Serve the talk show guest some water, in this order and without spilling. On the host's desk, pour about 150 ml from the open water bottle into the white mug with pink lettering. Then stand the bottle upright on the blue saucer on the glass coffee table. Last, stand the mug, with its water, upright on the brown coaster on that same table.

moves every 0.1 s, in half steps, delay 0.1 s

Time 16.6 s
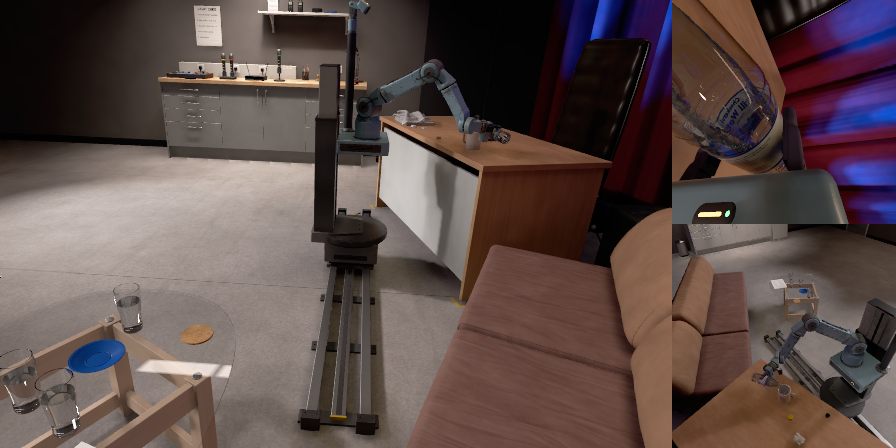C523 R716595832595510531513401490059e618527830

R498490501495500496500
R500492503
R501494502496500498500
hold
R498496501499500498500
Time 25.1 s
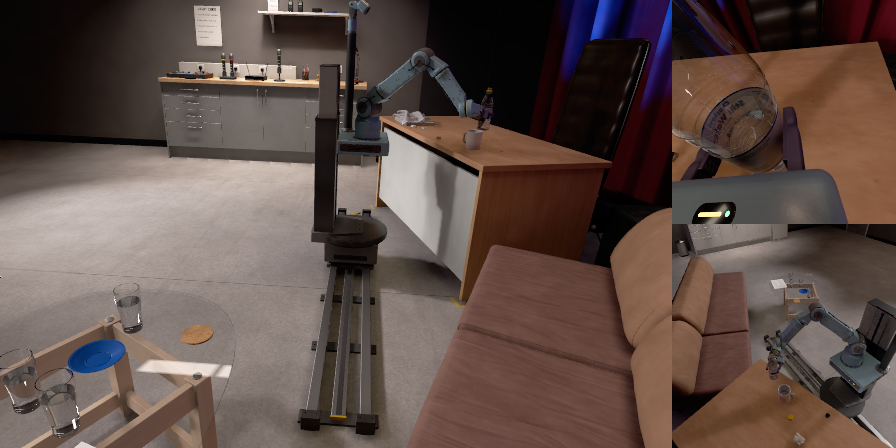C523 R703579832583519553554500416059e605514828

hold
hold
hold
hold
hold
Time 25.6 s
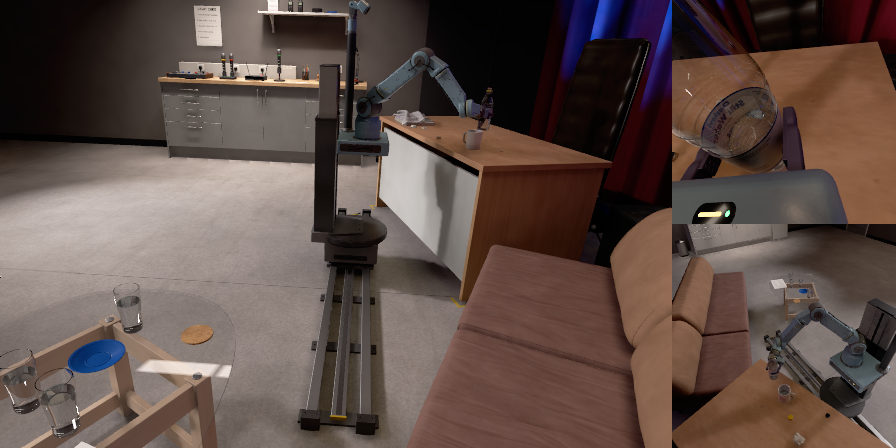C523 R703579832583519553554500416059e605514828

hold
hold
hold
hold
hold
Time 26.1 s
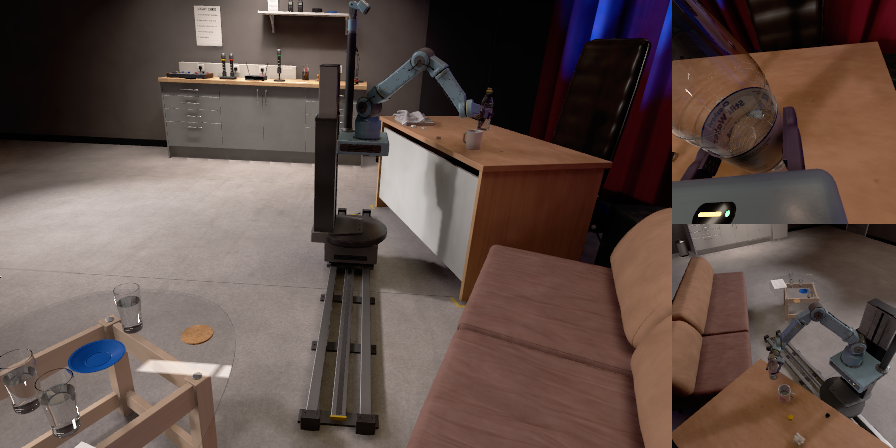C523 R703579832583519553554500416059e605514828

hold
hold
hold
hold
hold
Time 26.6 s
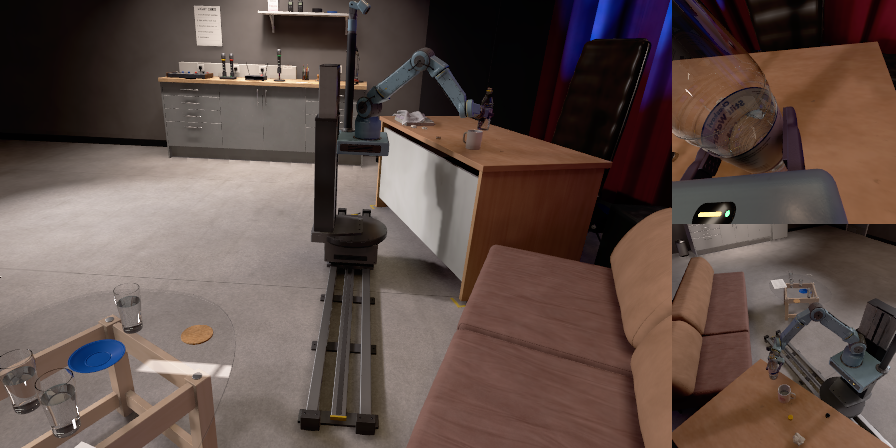C523 R703579832583519553554500416059e605514828

hold
hold
hold
hold
hold
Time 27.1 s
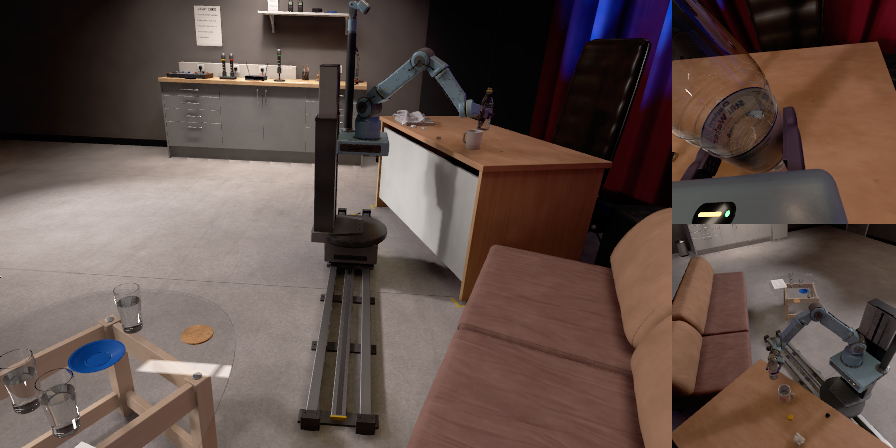C523 R703579832583519553554500416059e605514828

hold
hold
hold
hold
hold
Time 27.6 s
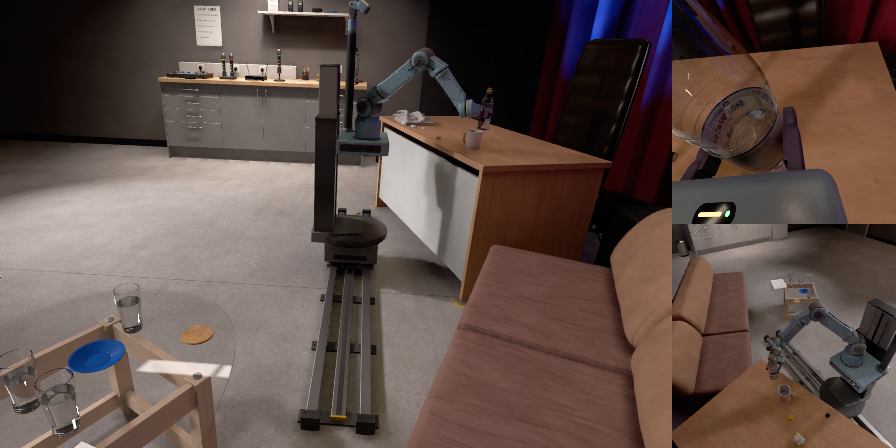C523 R703579832583519553554500416059e605514828

hold
hold
B500499499
B500498496
B500497493
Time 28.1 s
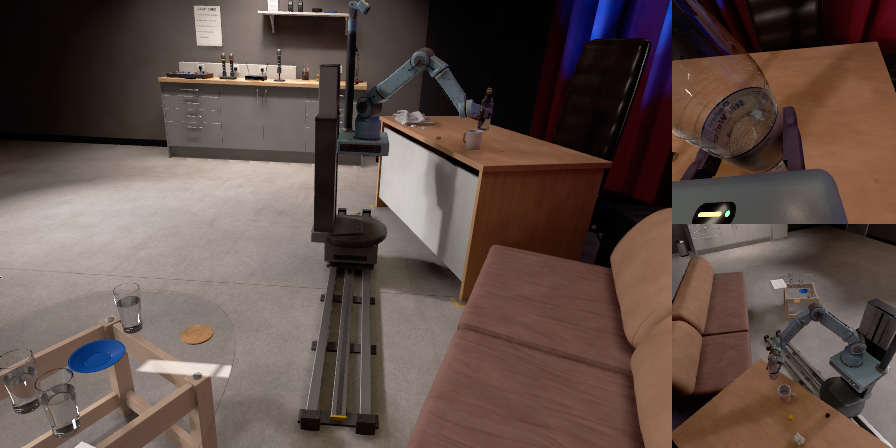C523 R703579831583519552553500415059e604514827

B500495490
B500493486
B500491483
B500489480
B501487477
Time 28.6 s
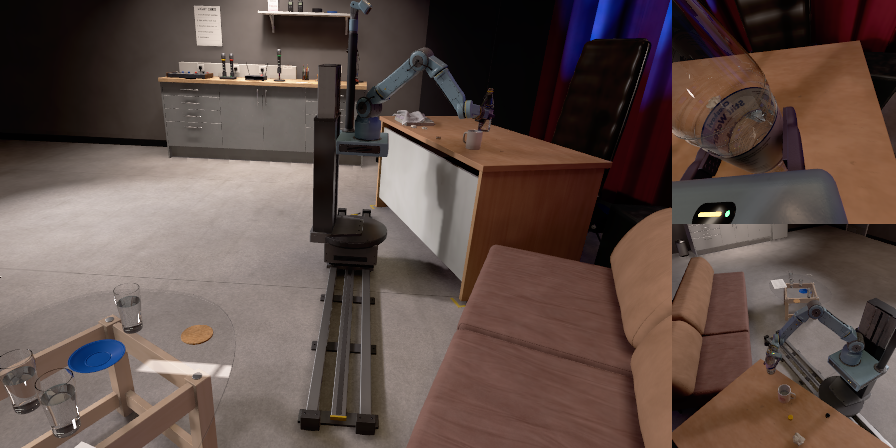C523 R700579817586519547548500412059e601514819

B501485473
B501482470
R497498500 B502480467
B503478464
B504475462
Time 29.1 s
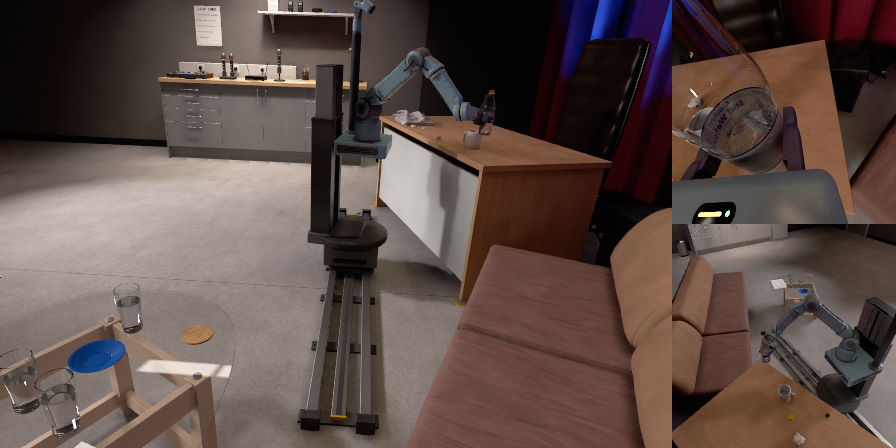C523 R691579788591519537538500407059e593514801

B505472458
B507469456
B508466453
B510464452
B513462449
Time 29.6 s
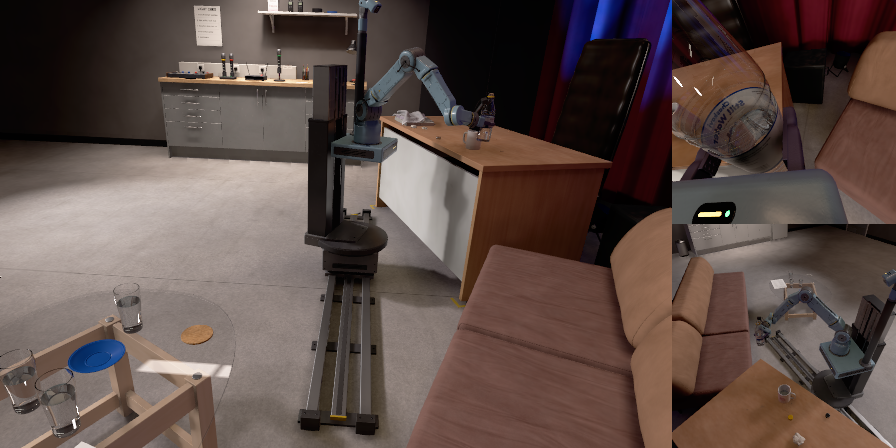C523 R674579744596519521521500402059e580514773

B515458446
B518456445
B521455443
B524453441
B528450439
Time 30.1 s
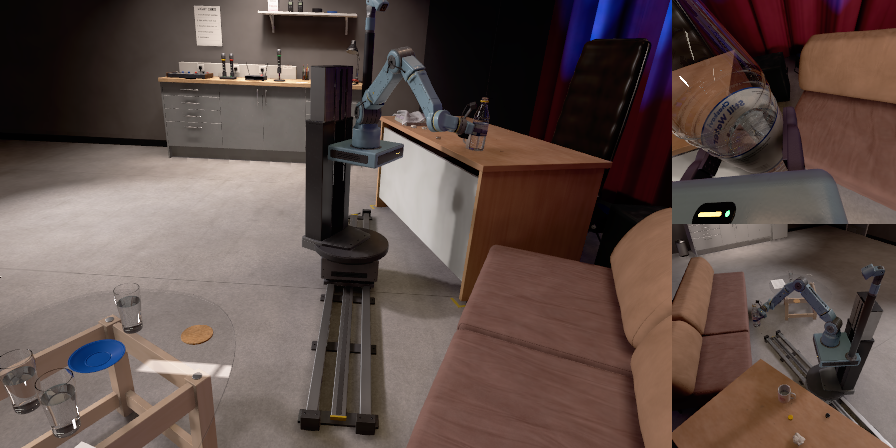C523 R647579689598519500500500400059e562514738

B533448436
B538448434
B540448435
B544447433
B549450433
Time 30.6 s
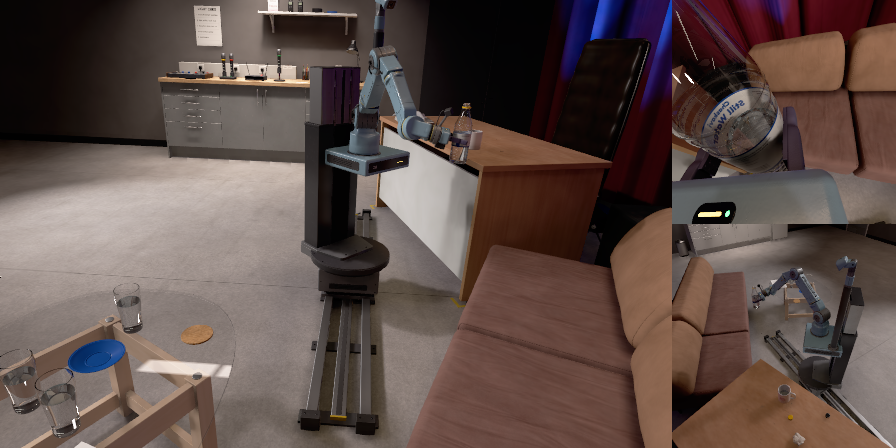C523 R608579627595519476475500403059e537514696

B553451432
B556452431
B560454429
B562457429
B565460429
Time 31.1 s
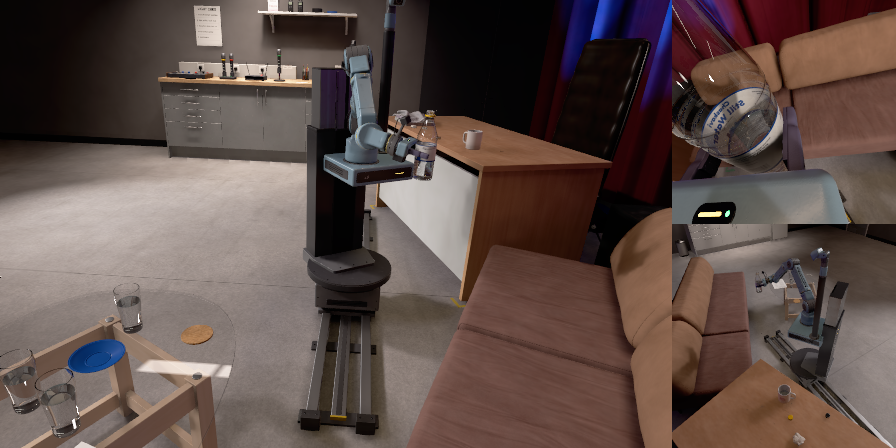C523 R561579570585519452451500413059e511514655

B567465430
B569468430
B569472430
B569476431
B570480430
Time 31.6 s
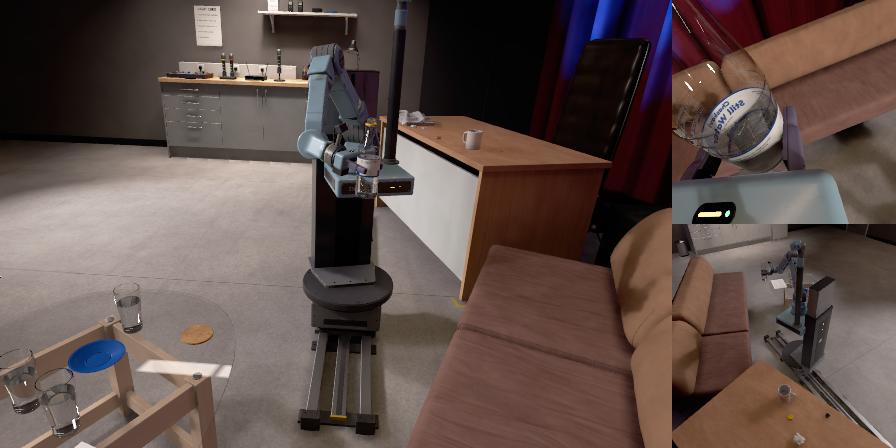C523 R511579525570519431430500429059e485514620

B569485431
B568488432
B565492435
B563496435
B559499436
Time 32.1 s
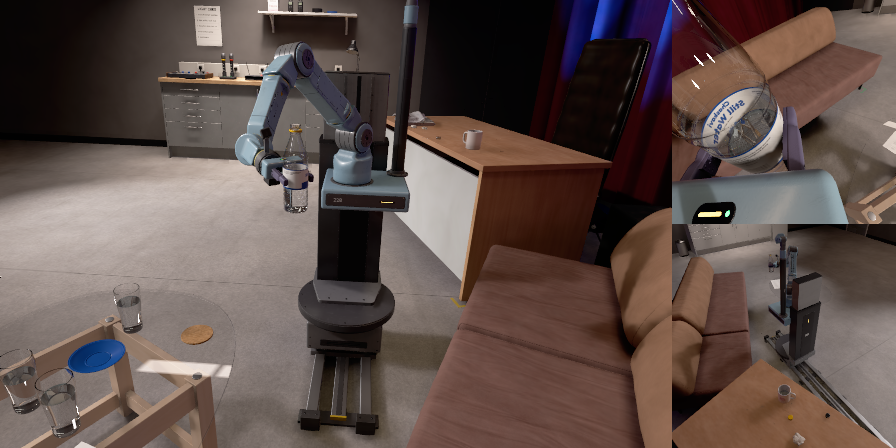C523 R463579496550519416414500449059e462514595

B556502438
B553505440
B550506442
B547508443
B543510445
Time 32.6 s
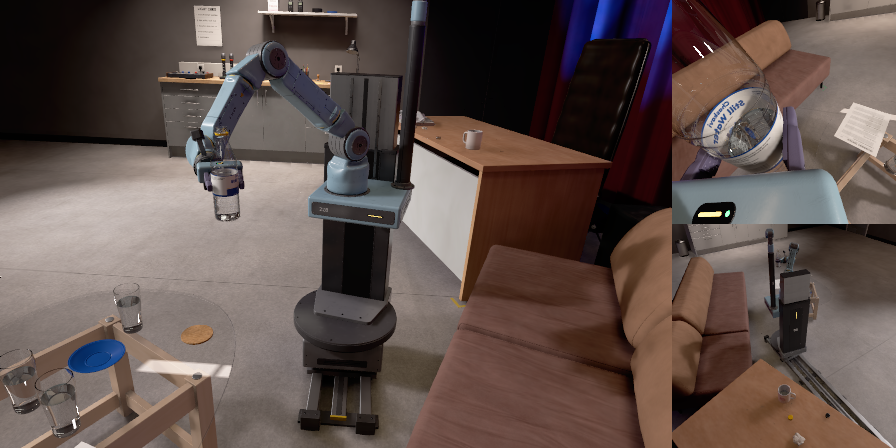C523 R424579484529519406405500470059e445514580

B539510447
B535511449
B531512452
B529512454
B526511458
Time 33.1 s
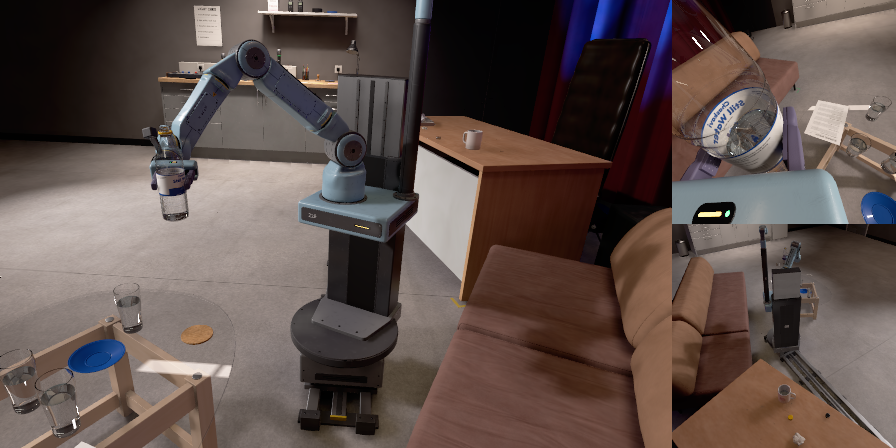C523 R395579484511519403401500489059e434514574

B522510461
B519510463
B517510466
B515509469
B513508472
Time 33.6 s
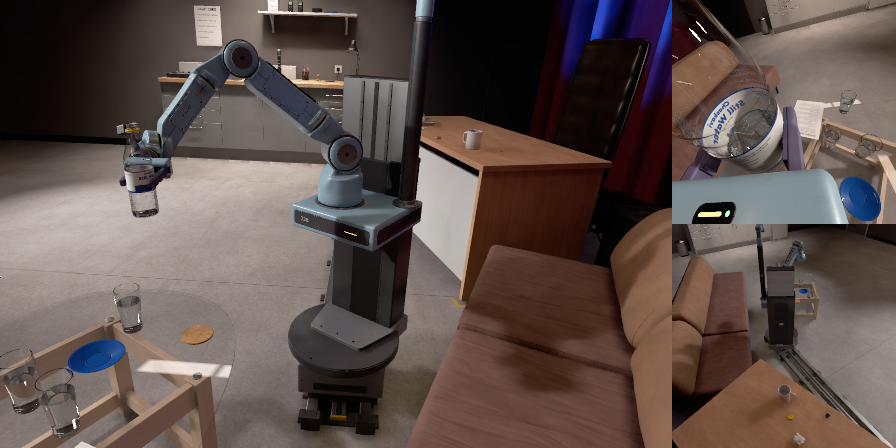C523 R377579490498519402400500502059e428514574

B510507475
B508506478
B507505481
B506504485
B505504488
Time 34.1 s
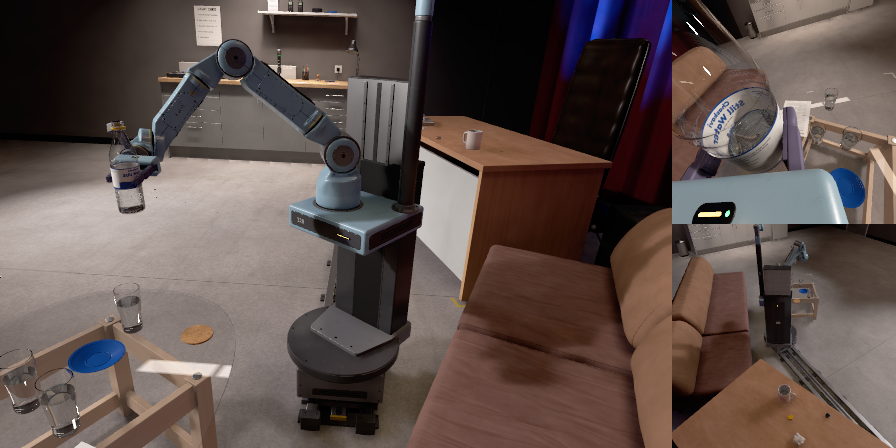C523 R367579495490519402401500510059e425514575

B503503491
B502501495
hold
hold
hold
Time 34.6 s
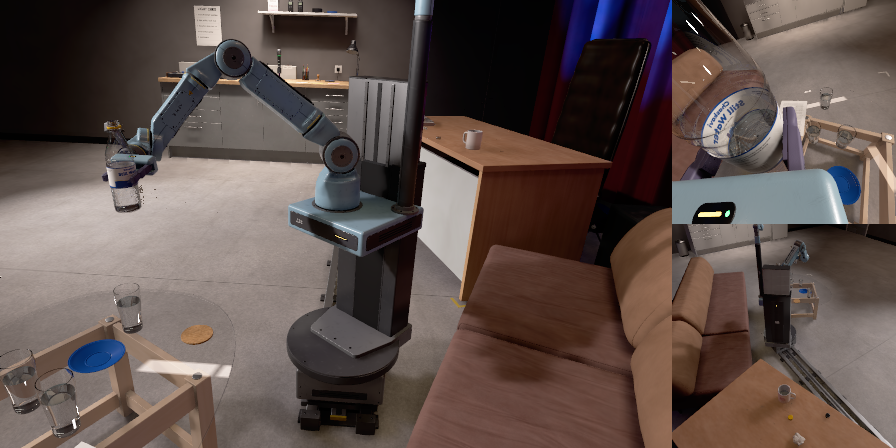C523 R366579497488519403401500512059e425514576

hold
hold
hold
hold
hold
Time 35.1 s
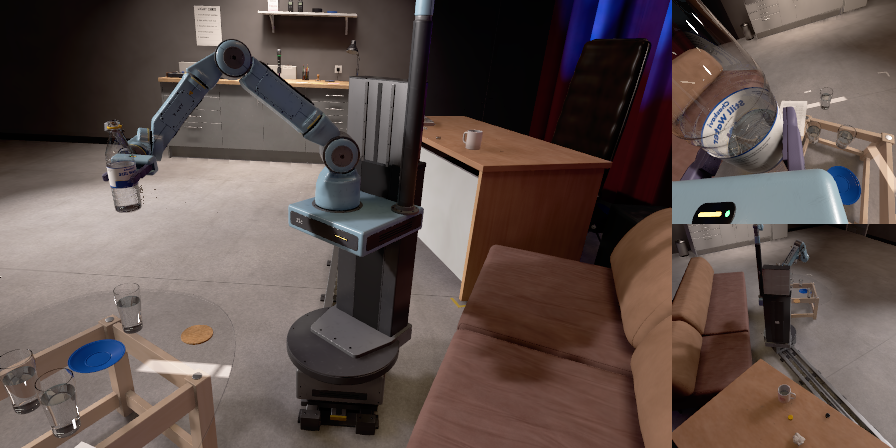C523 R366579497488519403401500512059e425514576

hold
R497508502500504500500
R492520503500508500500
R485538507500512500500
R477554510500518500500
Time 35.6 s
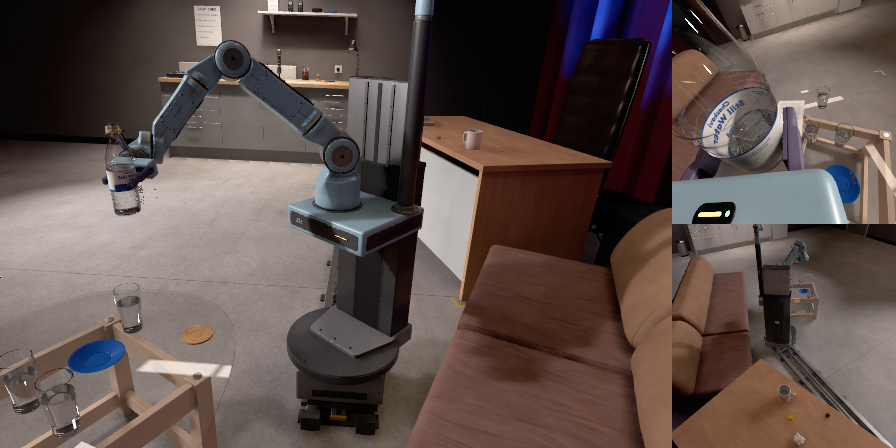C523 R364584497483519403402500517059e423516575

R470574513500526497500
R464588515500532497500
R461598518502534499500
R460602520502536499500
R460600520500536500500
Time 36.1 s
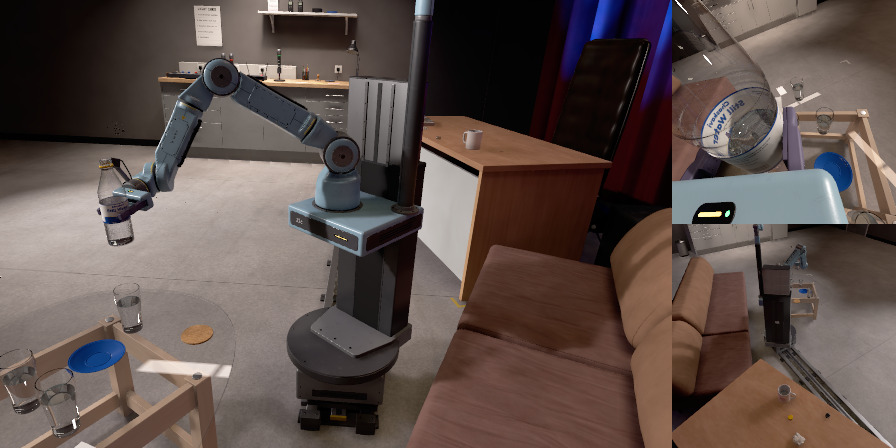C523 R354608502456520412411500545059e415530571

R460602520500536500500
R460602520500536497500
R460602523500538497500
R461602522500538500500
R461604522500536500500
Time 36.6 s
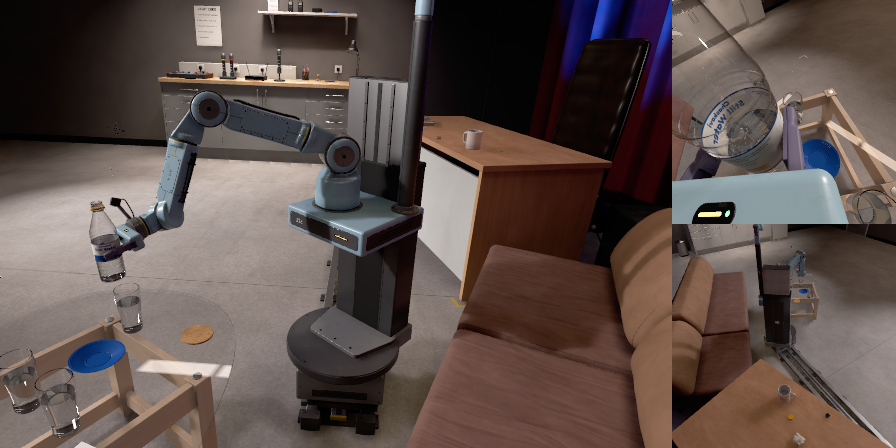C523 R343636507429521432431500572059e408552562

R461602522499536498500e486594475
R461600522499536498500e489602478
R461602522500536500500
R463602521502536499500
R468598517499530498500e502612496
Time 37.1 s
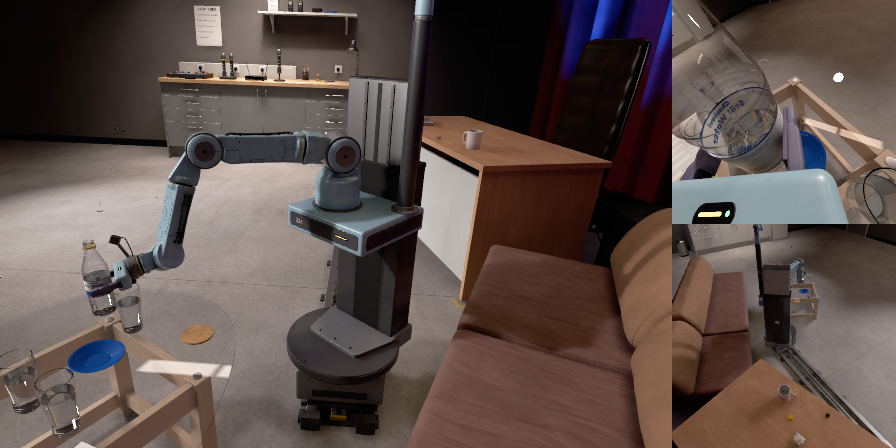C523 R332664513411521460459499591059e406579555

R471594515499526498500e500618520
R475588514500520500500e506616531
R480580507500514500500e513612527
R485564504e517594525
R490550503497502500500e517576519
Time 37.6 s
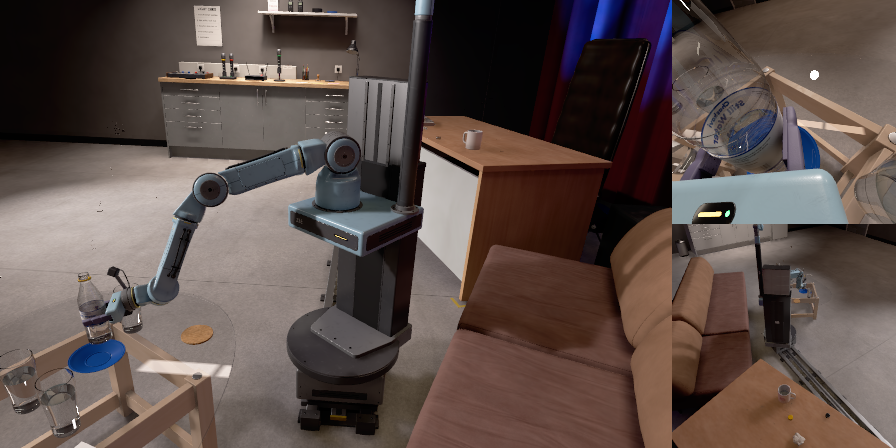C523 R326688515406522475474499597059e409609561

R494530502e512550516
R497518500e508532507
R497506500e504514505
hold
hold
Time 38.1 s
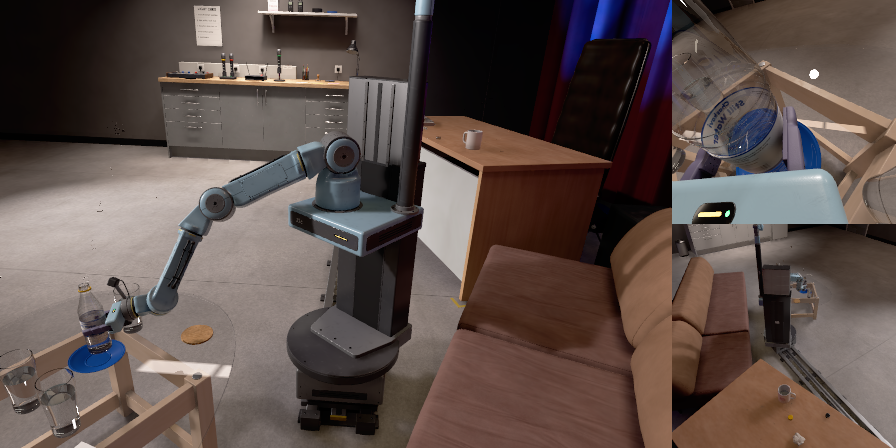C523 R325692515406522475474500597059e411617563

hold
R500500500
R499502498
R499504496e503514500
R500504493e505514506
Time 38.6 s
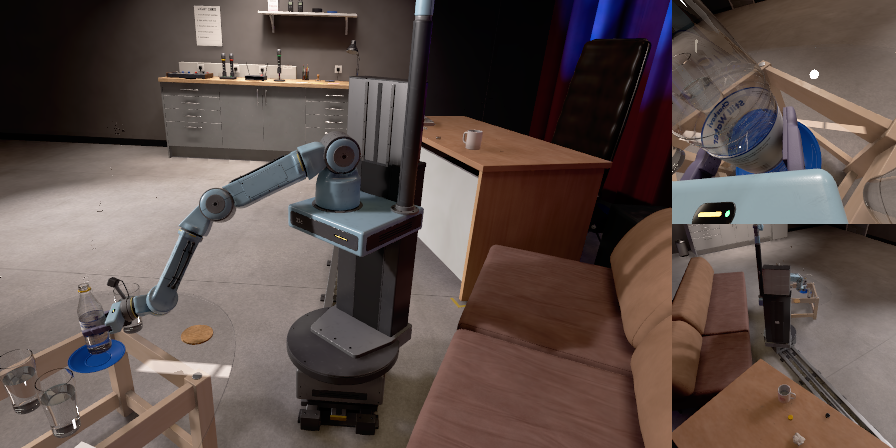C523 R325693515406522475474500597059e411619563

R501504494501500502500e505516504
hold
hold
hold
hold
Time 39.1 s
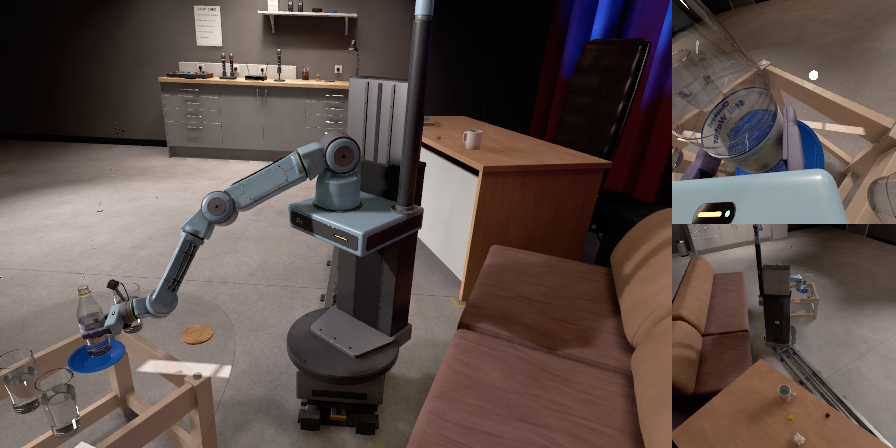C523 R325694514406521475474499597059e412621564

hold
hold
R500500500
R500502500
hold
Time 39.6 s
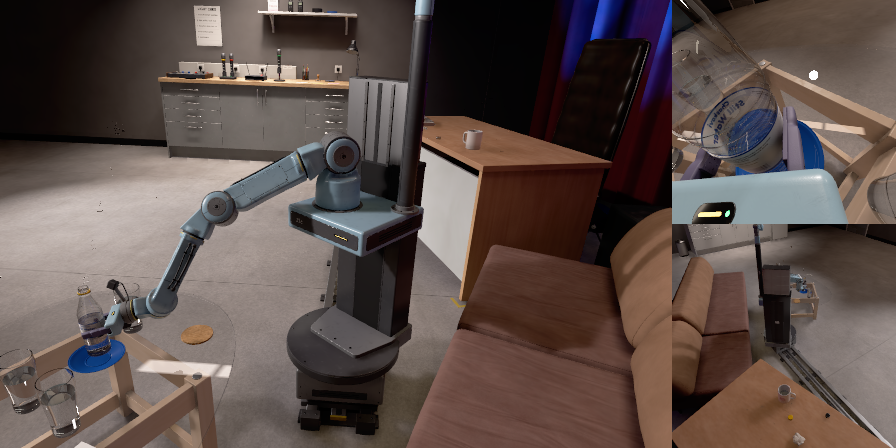C523 R325694514406521475474499597059e412621564

R500502500e498502501
R500504500e498504501
R500506500e498506501
R500504500e498506501
R500506500e498506501
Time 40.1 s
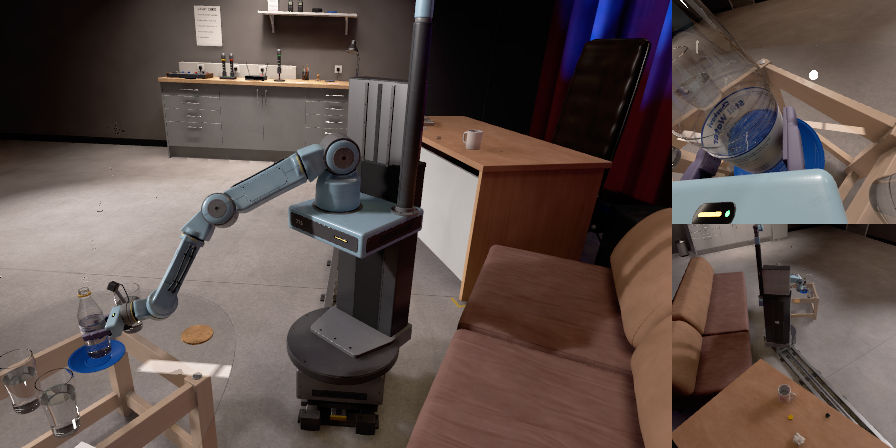C523 R325695514406521475474499597059e412623564

R500506500e498508501
R500508500e500508500
R500508500e500508500
R500508500e498508501
R500508500e500508500
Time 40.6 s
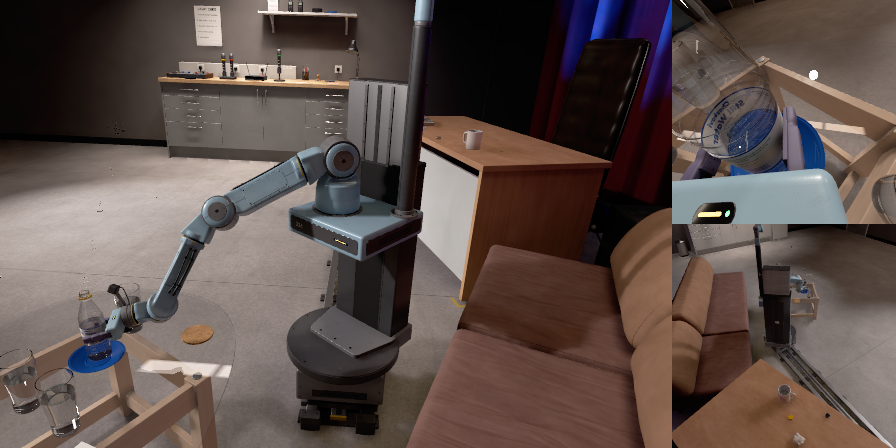C523 R325698514406521475474499597059e412625564

R500508500e500510500
R502510499e500510500
R500510500e498510501
R500508500e498508501
R500500500
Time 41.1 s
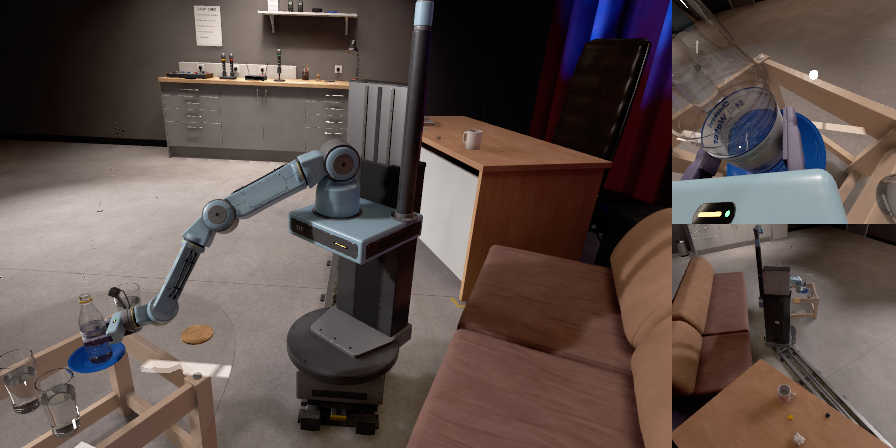C523 R325700514405521475474500597059e412627564

hold
hold
hold
hold
hold
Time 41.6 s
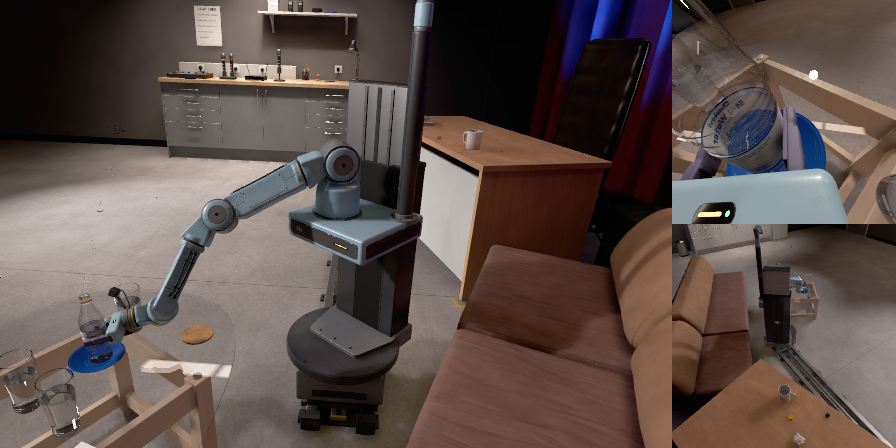C523 R325700514405521475474499597059e412627564

R500500500500500500513
hold
hold
hold
R501500502
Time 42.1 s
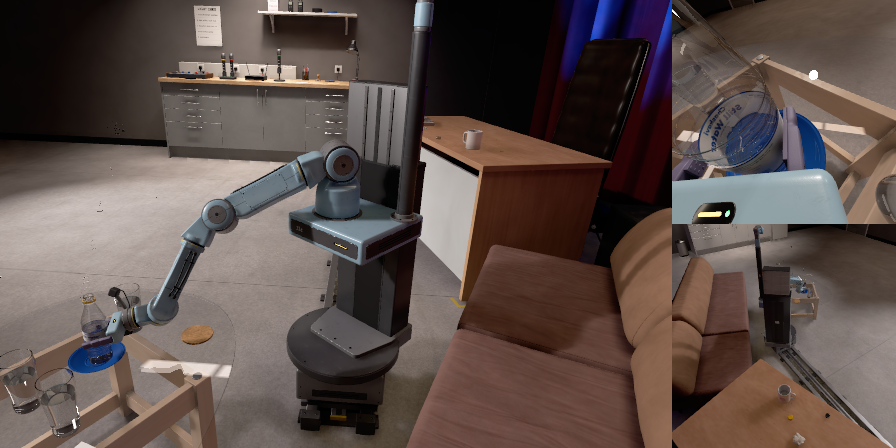C523 R325700514405521475474499597072e412627564

R499500506
R500500507
R509498506
R522494506
R538490511
